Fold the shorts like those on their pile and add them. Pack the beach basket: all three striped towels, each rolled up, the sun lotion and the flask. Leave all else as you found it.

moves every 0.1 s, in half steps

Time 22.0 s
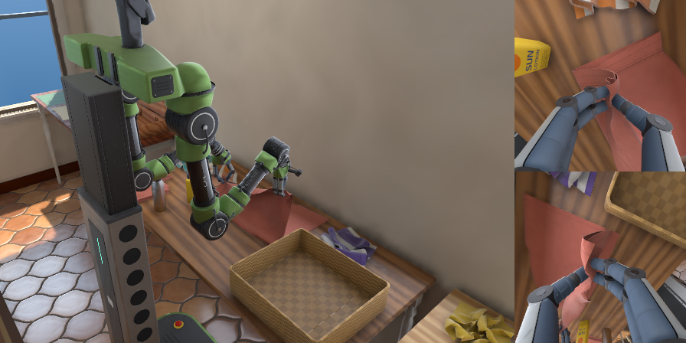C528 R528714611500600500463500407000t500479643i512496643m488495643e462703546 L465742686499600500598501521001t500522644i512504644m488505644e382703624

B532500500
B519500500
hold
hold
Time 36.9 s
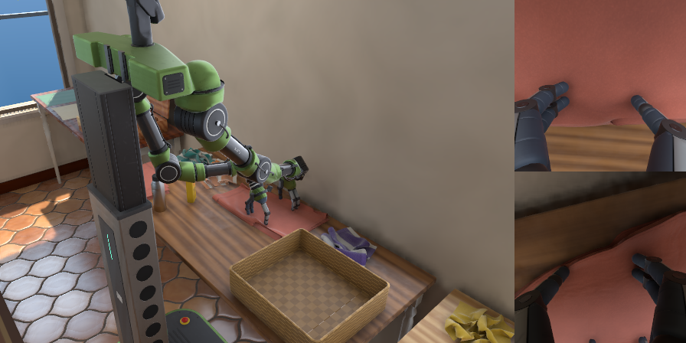C528 R541767677504600503556500417090t500446646i512553646m488553647e500677597 L505767647500600500564500423089t500554645i512447647m488447646e412700636

Rt500504500m500495500 Lt500495500i500505500m500505500
Ri500494500m500495500 Lt500495500i500505500m500506500
Rt500504499i500494500m500494500 Lt500494500i500505500m500506500
Rt500504499i500494500 L498502498t500494500i500505500m500506500
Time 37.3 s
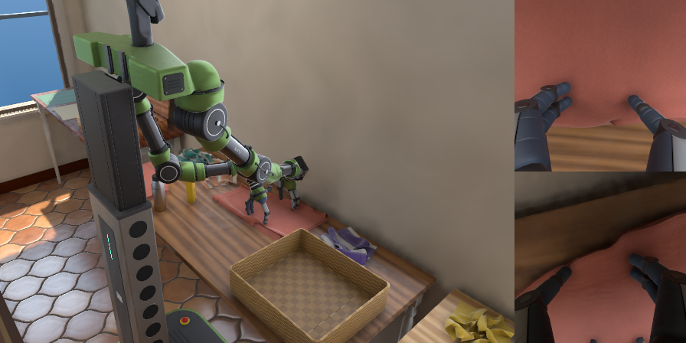C528 R541767677504600503556500417082t500450645i512547646m488550646e500677597 L505767647500600500564500423080t500548645i512451646m488452646e412700636

Rt500505500m500494501 Lt500494500i500506500m500506500
Rt500506500i500494500m500494500 Lt500495500i500506500m500506500
Rt500506500 Lt500494500m500506500
Rt500505500i500495500m500494500 Li500506500m500505500
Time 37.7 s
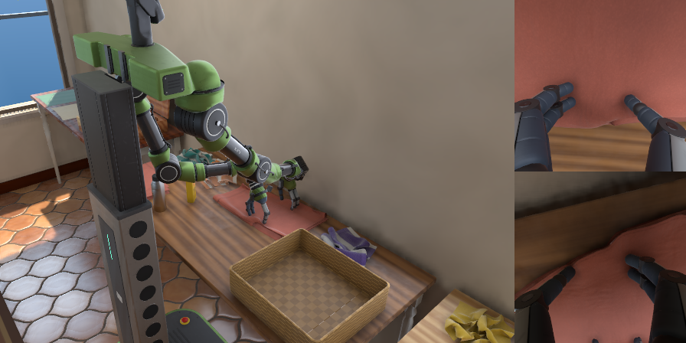C528 R541767677504600503556500417072t500456645i512543646m488547646e500677597 L506767647500600500564500423070t500543645i512455646m488457646e412700636

Rt500505500i500495500m500494500 Lt500495500m500505500
Rt500505500i500495500 Lt500495500i500506500m500505500
Rt500505500i500495500m500494500 Lt500495500m500505500
Rt500505500i500495500m500494501 Lt500495500i500505500m500505500
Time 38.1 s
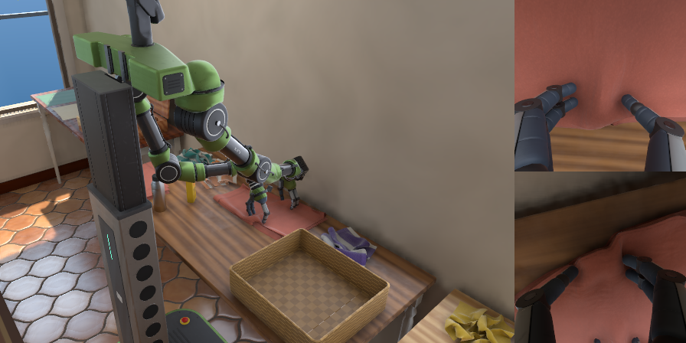C528 R541767677504600503556500417064t500460645i512539646m488543646e500677597 L506767647500600500564500423063t500539645i512459646m488461646e412700636

Rt500505500i500495500 Lt500495500i500505500m500505500
Rt500505500i500495500m500494500 Lt500495500i500505500
Rt500505500i500495500m500495500 Lt500495500i500505500m500505500
Rt500505500i500495500m500495500 Lt500495500i500505500
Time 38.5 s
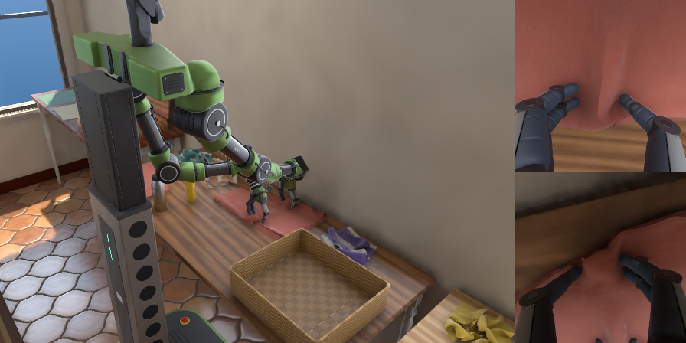C528 R541767677504600503556500417056t500465645i512535646m488541646e500677597 L506767647500600500564500423056t500535645i512462646m488463646e412700636

Rt500505500i500495500m500495500 Lt500495500i500505500m500505500
Rt500505500i500495500 Lt500495500i500505500m500505500
Rt500505500i500495500m500495500 Lt500495500i500505500m500505500
Rt500505500i500495500m500495500 Lt500495500i500505500m500505500
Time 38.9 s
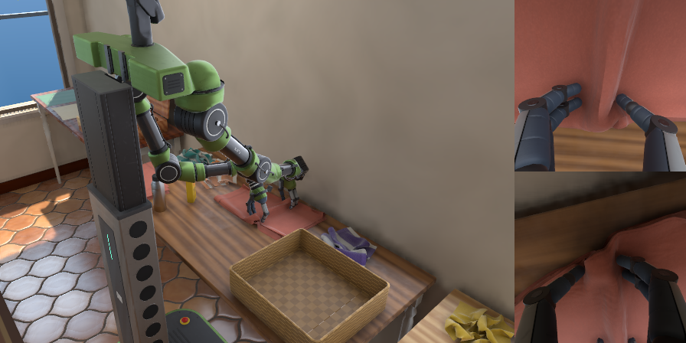C528 R541767677504600503556500417047t500470645i512530647m488538646e500677597 L506766647500600500564500423048t500531646i512466646m488467647e412700636

Rt500505500i500495500 Lt500495500i500505500m500505500
Rt500505500i500495500m500495500 Lt500495500i500505500m500505500
Rt500505500i500495500 Lt500495500i500505500m500505500
Rt500505500i500495500m500495501 Lt500495500i500505500m500505500
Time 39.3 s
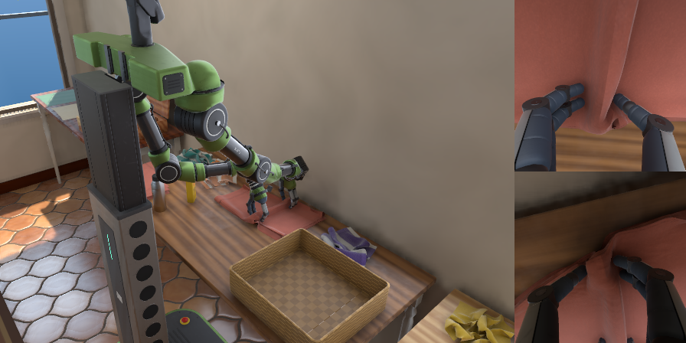C528 R541767677504600503556500417039t500474646i512526647m488535646e500677597 L506766647500600500564500423040t500527646i512469647m488471647e412700636

Rt500505500i500495500 Lt500494500i500505500m500505500
Rt500506500i500495500m500495500 Lt500494500i500505500m500505500
Rt500506500i500494500m500495500 Lt500494500i500505500m500505500
Rt500506500i500494500m500495500 Lt500494500i500505500m500505500
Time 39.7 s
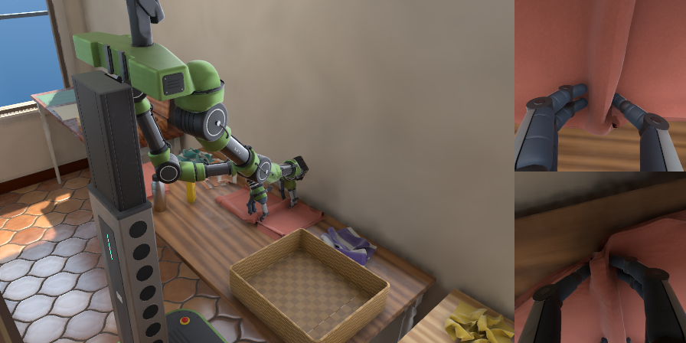C528 R541766677504600503556500417030t500479646i512522647m488532646e500677597 L506766647500600500564500423032t500523646i512473647m488474647e412700636

Rt500506500i500494500m500495500 Lt500493500i500505500m500505500
Rt500506499i500494499m500495500 Lt500493499i500505500m500506500
Rt500507499i500494499m500495500 Lt500493499i500505500m500506500
Rt500506499i500494499m500495500 Lt500493499i500506500m500506500
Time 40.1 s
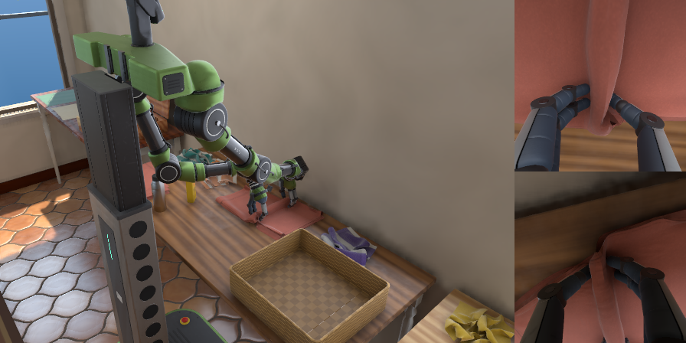C528 R541766677504600503556500417020t500485646i512517647m488527646e500677597 L506766647500600500564500423022t500517646i512477647m488479647e412700636

Rt500506500i500494500m500495500 Li500506500m500506500
Rt500505500m500495500 Lt500499499i500506499m500507499
Rt500506500i500494500 Li500507499m500507499
Rt500507499i500493499m500495500 Lm500507499
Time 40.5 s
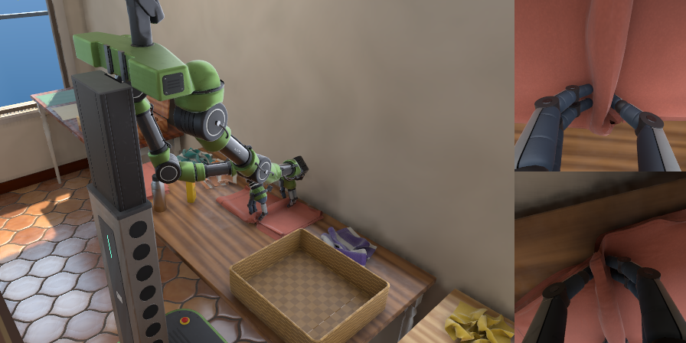C528 R541766677504600503556500417013t500489646i512515648m488523646e500677597 L506766647500600500564500423017t500516646i512481647m488482647e412700636

Rt500502499i500495499m500495500 Lt500499500i500506500m500507499
Ri500497499m500495500 Lt500499500i500506500m500507499
Rm500495500 Li500506499m500502499
Rm500494500 Li500507499
Rm500494500 Li500503499m500503499
Rm500497499 Lt500489496i500509497m500510497
Rt500511495i500490496m500492497 Lt500481491i500516493m500517494
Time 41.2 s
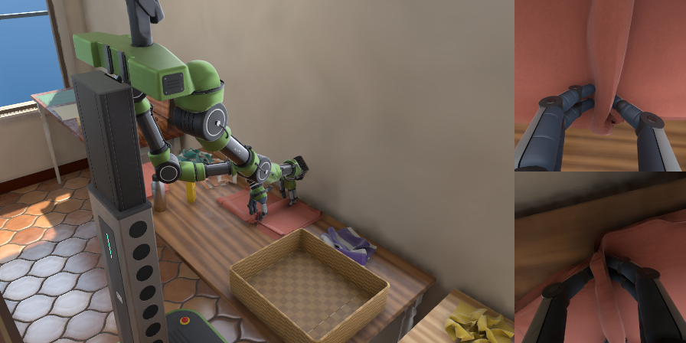C528 R541766676504600503556500417011t500489646i512514648m488519647e500677597 L506766647500600500564500423014t500516646i512485647m488486647e412700636

Rt500519490i500483493m500485494 Lt500475487i500521490m500521491
Rt500525486i500478490m500480492 Lt500478489i500519492
Rt500522487
Rm500484494 Li500517493m500517492
hold
Rt500521488
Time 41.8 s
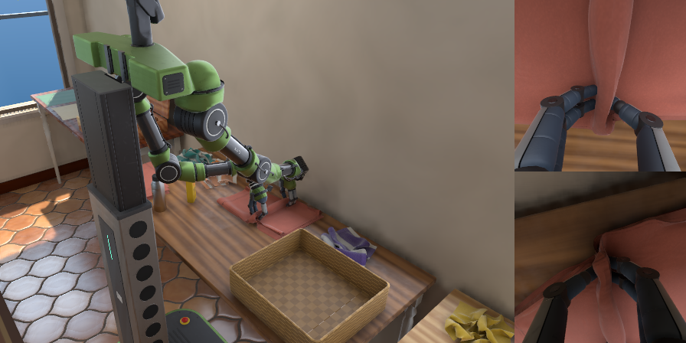C528 R541767676504600503556500417003t500493644i512513647m488514645e500678597 L506766647500600500564500423007t500513644i512488646m488489646e412700636

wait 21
L496504498
R498492498e502488502 L496496498e500490500
R498478498e502474502 L496482498e500476500
R498460498e502458502 L496464498e502460500
R498442500e500450500 L496446498e500450500
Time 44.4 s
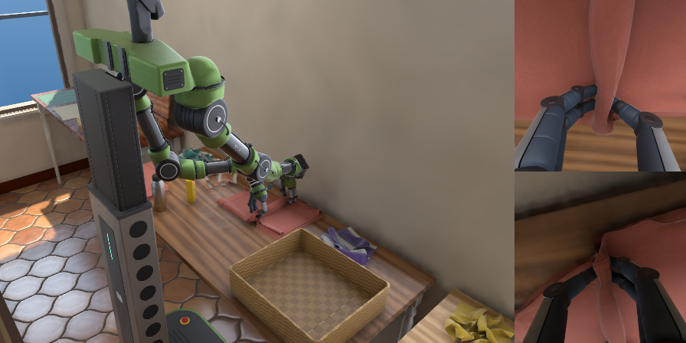C528 R541763676504600503556500417003t500493644i512513647m488514645e499675597 L506763647500600500564500423006t500512644i512489646m488489646e411698636

R498432498e498448498 L498434498e502446500
R496432498e500446498 L498432498e502444500
R498436498e502442502 L498438498e502444500
R498442500e504440504 L498442498e502444500
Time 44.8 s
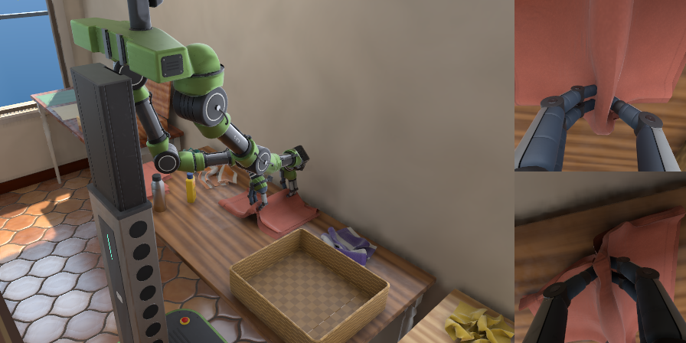C528 R541753676504600503556501417003t500493644i512513647m488514645e499667596 L505752647500600500564500423006t500512644i512488646m488489646e411689636

R498446500e505438507 L498448498e502446500
R498444500e504440504 L498446500e502446500
R498444498e504440504 L498446498e502444500
R498444498e504440504 L498444498e502444500
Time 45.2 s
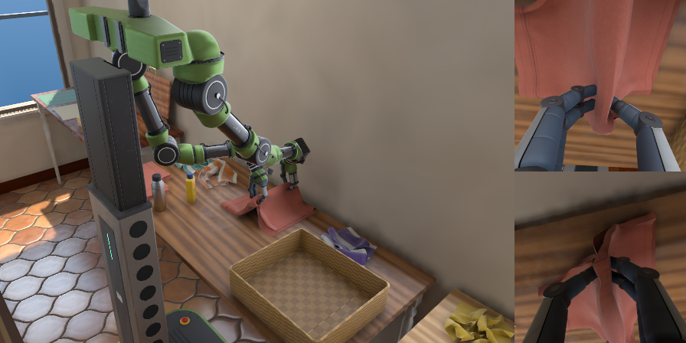C528 R541744677504600503556501417003t500493644i512513647m488514645e499659596 L506744647500600500564500423006t500512644i512488646m488489646e411680636

R498444498e504440504 L498444498e502444500
R498444498e506440505 L498446498e504446502
R498448498e505438507 L498450500e504446502
R498458498e511432513 L498460500e504446502
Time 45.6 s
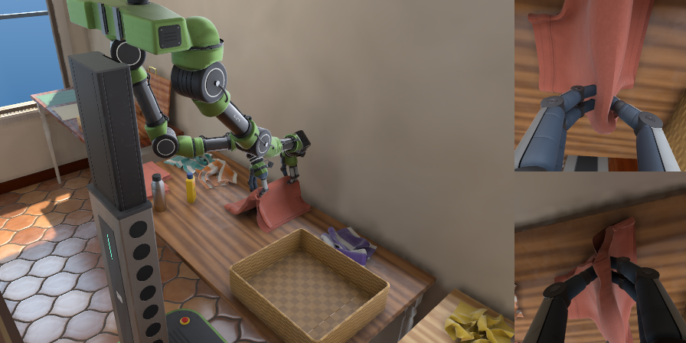C528 R541735676504600503556501417003t500493644i512513647m488514645e499650596 L506735647500600500564500423006t500512644i512488646m488489646e411671636

hold
hold
hold
L498496498
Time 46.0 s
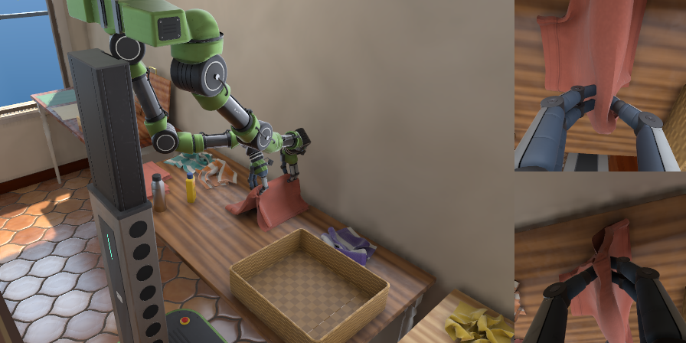C528 R541734676504600503556501417003t500493644i512513647m488514645e499644597 L506734647500600500564500423006t500512644i512488646m488489646e412667636

hold
hold
hold
hold
R500480498500502500500 L496484500500502498500
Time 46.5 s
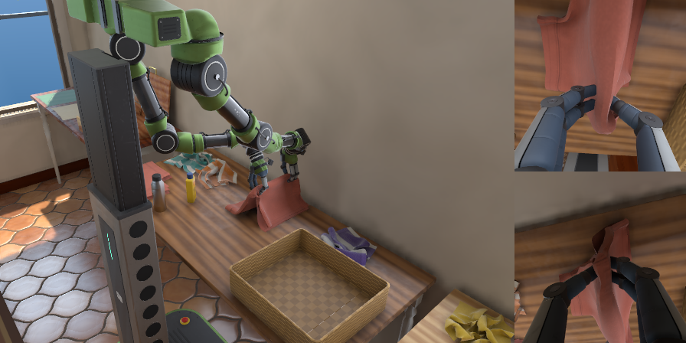C528 R541734676504600503556501417003t500493644i512513647m488514645e499644596 L506733647500600500564500423006t500512644i512488646m488489646e411667636

R503464494500504500500 L496466500500506496500
R505440490500508500500 L496442502501510494500
R507424487502510500500 L496426502503512494500
R510416483502512500500 L496418502503514492500
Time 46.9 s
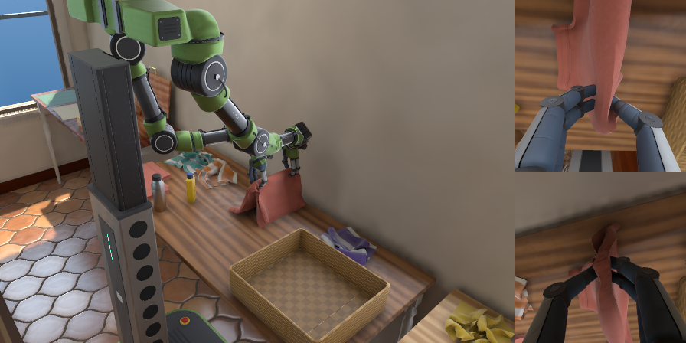C528 R542725675504600503552501415003t500493644i512513647m488514645e497648593 L505725648503600501560499420006t500512644i512488646m488489646e410667636

R512416481502514500500 L496420502503516492500
R516426480502516500500 L498428502505518492500
R518436478504518500500 L500438502507520495500
R521448476508520503500 L504448502513522495500
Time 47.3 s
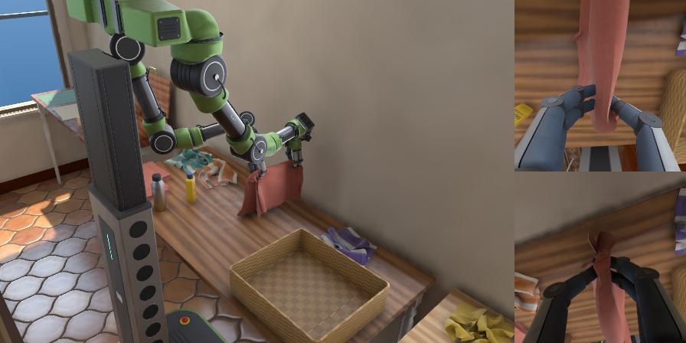C528 R545713672504600505544502410003t500493644i512513647m488514645e495652588 L505713648507600503552499414006t500512644i512488646m488489646e409667636

R523454474512522505500 L506454503517526496500
R525458470514524505500 L510460503521526496500
R527462469514526505500 L512462505521528496500
R530466467514526503500 L515466508521526496500
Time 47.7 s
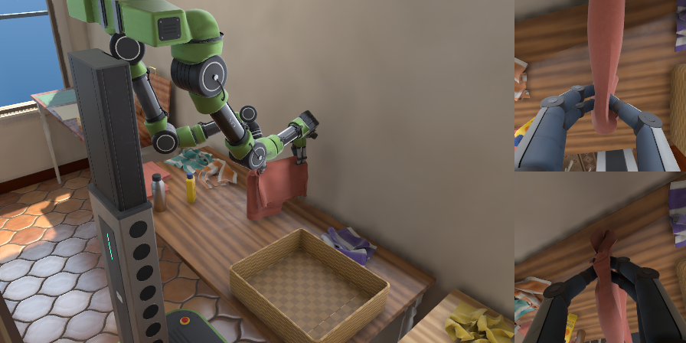C528 R549707668502599512532510406003t500493644i512513647m488514645e494655582 L507707649511599512539507408006t500511644i512488646m488489646e412667636

R532468467514526503500 L519468512521528496500
R534470467514526503500 L521470514521526496500
R536472466514526505500 L523470514523528496500
R536472466514526505500 L525472515523526496500
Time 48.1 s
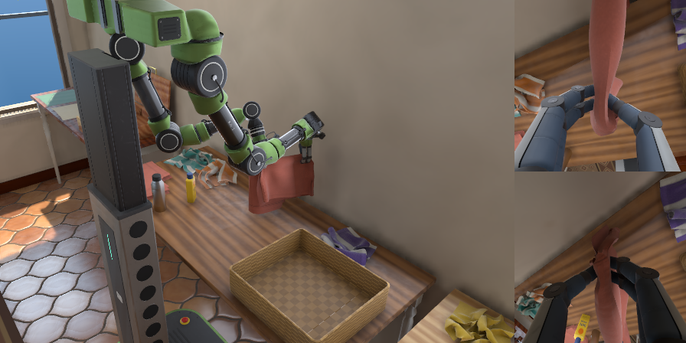C528 R555702663502598519517518403003t500493644i512513647m488514645e493658577 L511702652515596522525518405006t500511644i512489646m488489646e416666636

R536474464515526506500 L527474515523528496500i500517492
R536474464516526504500 L526474517521526496500
R536474464514526503500 L528472517521528496500
R536472464514526503500 L528472519521526496500
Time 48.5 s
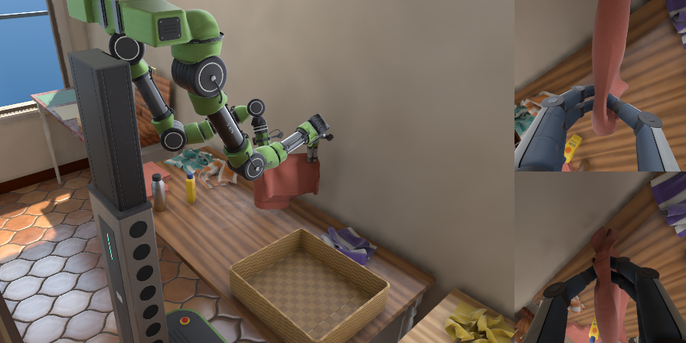C528 R561698657503596526502526404003t500493644i512513647m488514645e493660572 L516699655521593530510529405005t500511644i512489646m488489646e420664637

R534470465514526503500 L530470519523526496500
R534470467516526504500 L528470519523526496500
R531468469516526502500 L528468517523528496500
R529466469517526496500 L529466515522528498500
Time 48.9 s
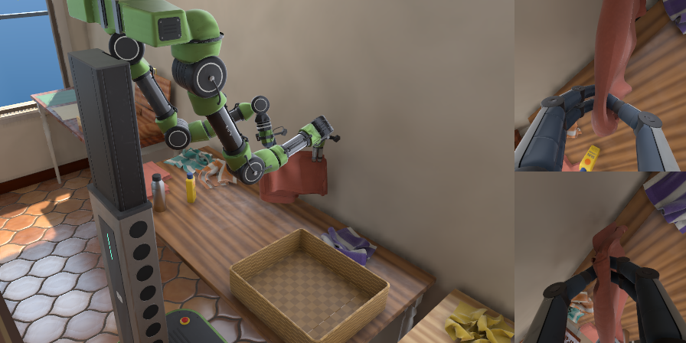C528 R567694652505594534488534407003t500493644i512513647m488514645e492661568 L522694658528588538497540408005t500511644i512489646m488489646e424663637

R529464469517526492500 L529464515522526498500
R528464467517526488500 L533464516522526498500
R527464469518524486500 L535464514522526498500
R527462469520524486500 L539462514522526498500
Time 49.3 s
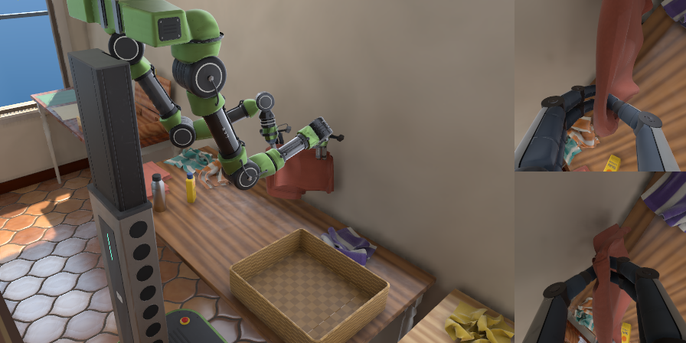C528 R572688648516589542478544413003t500493644i512513647m488514645e488664564 L528688661535583544484551416005t500511644i512489646m488489646e429660637

R529462469520526486500 L541462512522526500500
R529462469520526486500 L543462513522526500500
R529462471518526486500 L545462513522526500500
R529462471518526484500 L547460513522526498500m500517492
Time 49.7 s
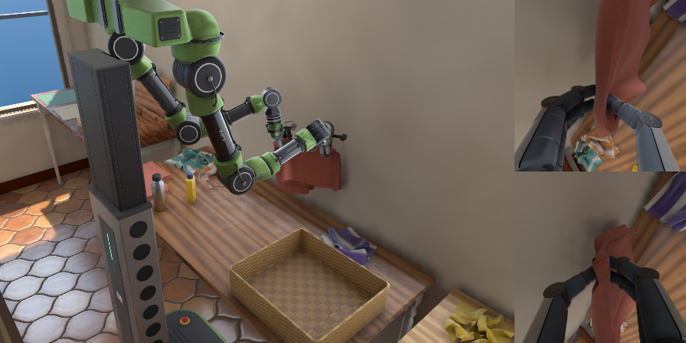C528 R577683644528584547470554421003t500493644i512513647m488514645e484666560 L535683663541578547474560424005t500511643i512489646m488489646e436657637

R527460471518526484500 L549460511522526498500
R527460471520526486500 L551458511522526498500
R527458471520526486500 L553458512522526498500
R527458471520526486500 L555458512522526498500
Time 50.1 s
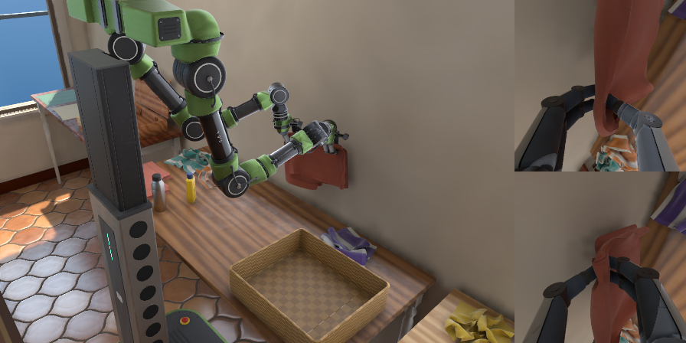C528 R583676638542575551464565434003t500493644i512513647m488514645e480667557 L545676665549571550463569439005t500511643i512489646m488489646e442653637

R525458470520526486500 L557458512522526498500
R525458472520526486500 L559458512522526498500
R523460474518524486500 L559458512522526498500
R520464478515522488500 L551462509518522498500
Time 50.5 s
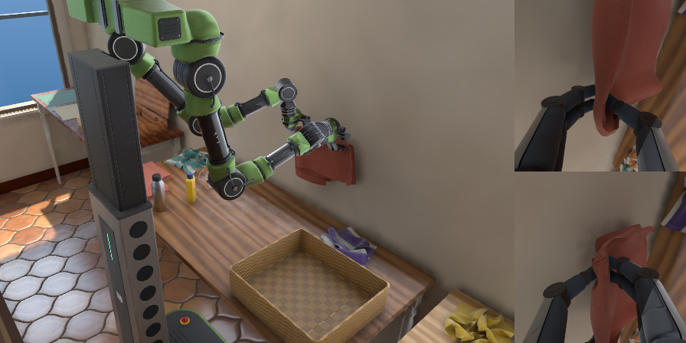C528 R588669634555566551460575446003t500493644i512513647m488514645e477668555 L555669666557565551455576453005t500511643i512489646m488489646e449648637

R516470482511518489500 L541468508516518500500
R507480489 L523480507
R501488494504506496500
R498494498502502498500
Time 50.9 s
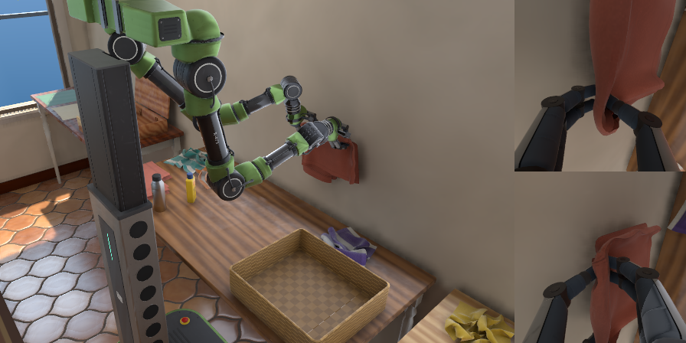C528 R590666632560562550460578452003t500493644i512513647m488514645e476668554 L560666667560562550452578460005t500511643i512489646m488489646e453645637

R496496500
hold
hold
hold
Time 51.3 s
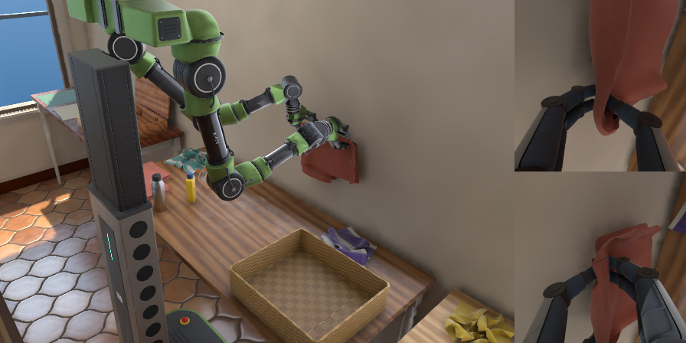C528 R590666632561562550460578453003t500493644i512513647m488514645e476668554 L560666667560562550452578461005t500511643i512489646m488489646e453645637

hold
hold
hold
hold
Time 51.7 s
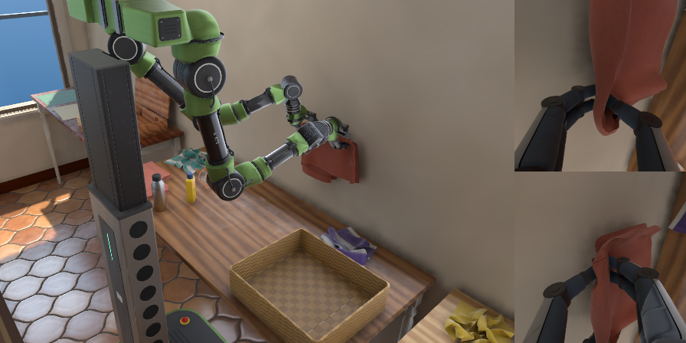C528 R590666632561562550460578453003t500493644i512513647m488514645e476668554 L560666667560562550452578461005t500511643i512489646m488489646e453645637

hold
hold
hold
hold
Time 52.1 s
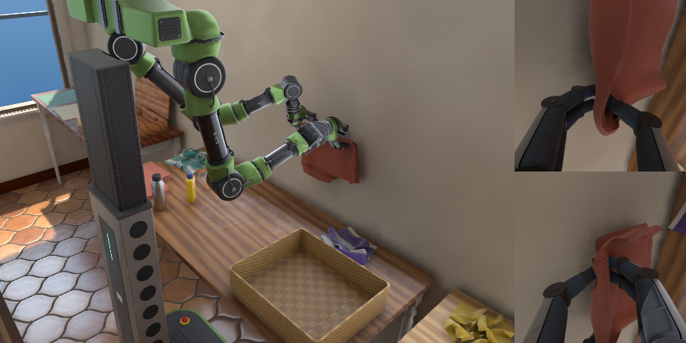C528 R590666632561562550460578453003t500493644i512513647m488514645e476668554 L560666667560562550452578461005t500511643i512489646m488489646e453645637

hold
hold
hold
hold
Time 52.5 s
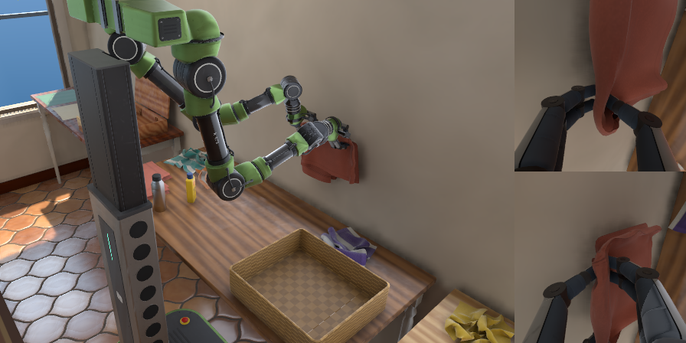C528 R590666632561562550460578453003t500493644i512513647m488514645e476668554 L560666667560562550452578461005t500511643i512489646m488489646e453645637

hold
hold
hold
hold
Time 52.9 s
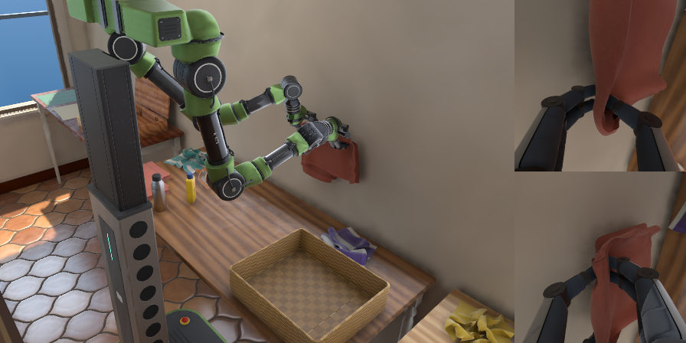C528 R590666632561562550460578453003t500493644i512513647m488514645e476668554 L560666667560562550452578461005t500511643i512489646m488489646e453645637

hold
hold
hold
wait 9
B499501500
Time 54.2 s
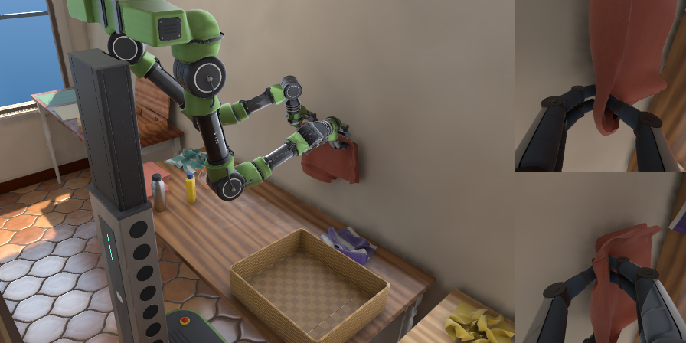C528 R590666632561562550460578453003t500493644i512513647m488514645e476668554 L560666667560562550452578461005t500511643i512489646m488489646e453645637

B495506500
B489513500
B483522500
B477529500
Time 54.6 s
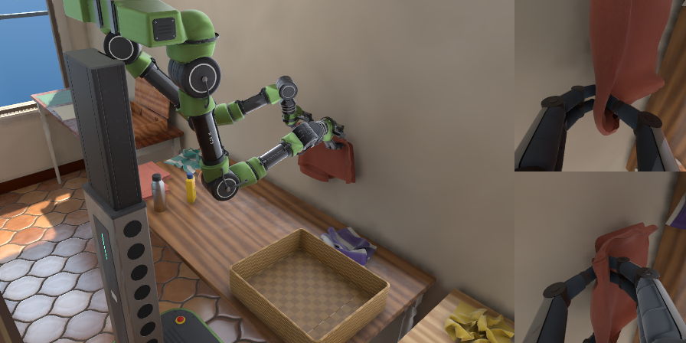C528 R583667633560562550459578453003t500493644i512513647m488514645e470668555 L554667668560562550452578461005t500511643i512489646m488489646e447645638

B470537500
B465542500
B461548500
B459551500
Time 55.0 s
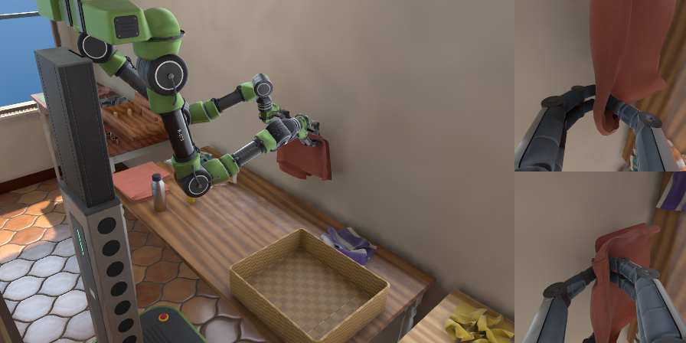C528 R559666638561561550460578453003t500493644i512513647m488514645e448668559 L529666673560562550452579461005t500511643i512489646m488489646e425645642

B456554500
B455555500
B454556500
B455556500
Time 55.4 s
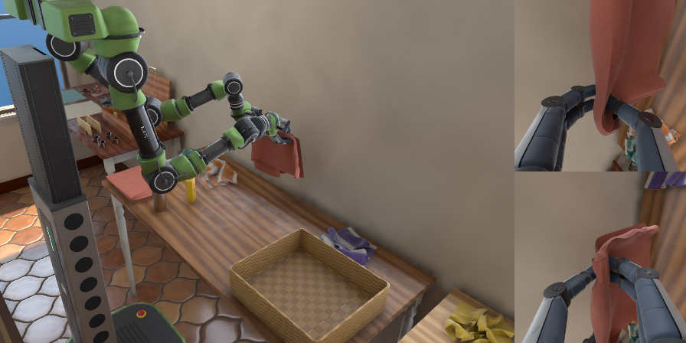C528 R530666644561562550460578453003t500493644i512513647m488514645e420668565 L501666678560562550452578461005t500511643i512489646m488489646e397645648

B457554500
B460550500
B463546500
B467541500
